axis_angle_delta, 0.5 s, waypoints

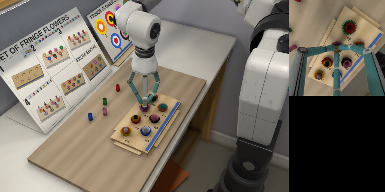R 391 -25 69, 0 0 -100, -100 -4 0, 11, tips 0 -12 199, 10 5 200, -11 6 200. Base. Camera 10 626 756, 38 -65 -66, -86 -51 0

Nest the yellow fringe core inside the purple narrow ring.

position: 0.0 0.0 -0.4; rotation: -0.92 0.09 -0.37 0.2; gripper: 0.0; thumb: 0.0 0.3 -0.1; index: -0.4 -0.2 -0.2; middle: 0.4 -0.3 -0.1
